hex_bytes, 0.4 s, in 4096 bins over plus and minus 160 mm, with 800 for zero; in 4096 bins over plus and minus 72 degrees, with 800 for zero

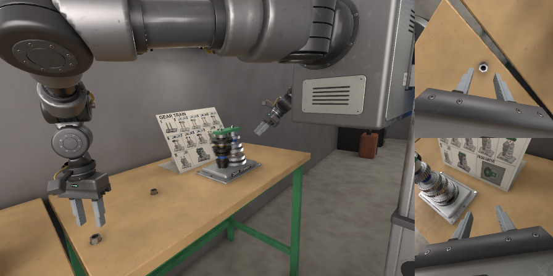R 258 225 1086, -71 71 1, 0 0 100, 51. L -310 297 461, 0 100 0, -98 0 19, 45. Base. Camera 358, -1 22 98, 100 6 0

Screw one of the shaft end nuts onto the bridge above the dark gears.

80080080080080080089C8077F587F800800800969800800800
